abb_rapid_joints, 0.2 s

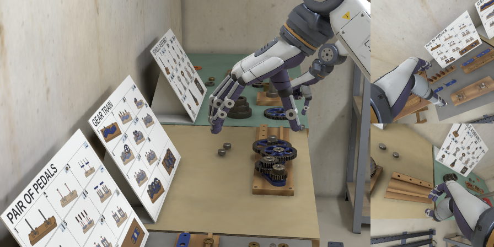R joints 50 110 -86 85 118 -21 -15, 329 -729 93, 0 0 -100, 92 -39 0, 30, tips 15 24 125, 24 69 126, 6 69 126, -10 40 66, -22 39 60. L joints 101 75 -57 119 88 -100 42, 440 337 418, 0 0 -100, -100 0 0, 96, tips 15 12 123, 21 -106 124, 4 -106 125, -13 -107 122, -28 -104 102. Torso joints 710. Base. Camera 422 1222 727, 13 -93 -33, -99 -14 -2
T_ROB_R: MoveAbsJ [50.4,109.7,-86.4,85.3,118.2,-21.5,-14.8], vmax, fine, tool0;
T_ROB_R: g_MoveTo 29.7;
T_ROB_R: Set_thumb [14.6,24.4,124.5];
T_ROB_R: Set_index [24.1,69.2,125.6];
T_ROB_R: Set_middle [6.2,69.1,125.5];
T_ROB_R: Set_ring [-9.8,40.4,66.2];
T_ROB_R: Set_little [-21.7,38.9,59.9];
T_ROB_L: MoveAbsJ [100.8,75.0,-57.0,119.1,87.9,-99.8,42.1], vmax, fine, tool0;
T_ROB_L: g_MoveTo 96.0;
T_ROB_L: Set_thumb [15.1,12.0,123.1];
T_ROB_L: Set_index [21.1,-105.7,124.2];
T_ROB_L: Set_middle [4.0,-106.2,125.3];
T_ROB_L: Set_ring [-12.5,-106.9,121.5];
T_ROB_L: Set_little [-28.1,-104.4,102.2];
Set_torso [710.1];
Set_base [0.0,0.0,0.0];

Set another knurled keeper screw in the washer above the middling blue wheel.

T_ROB_R: MoveAbsJ [66.7,106.6,-97.6,73.2,133.3,-32.0,-42.7], vmax, fine, tool0;
T_ROB_R: g_MoveTo 30.1;
T_ROB_R: Set_thumb [14.7,24.3,124.5];
T_ROB_R: Set_index [23.4,69.6,125.4];
T_ROB_R: Set_middle [6.2,69.0,125.6];
T_ROB_R: Set_little [-21.5,38.9,60.0];
T_ROB_L: MoveAbsJ [100.8,74.9,-57.0,119.1,87.9,-99.8,42.1], vmax, fine, tool0;
Set_base [0.0,-0.1,0.0];
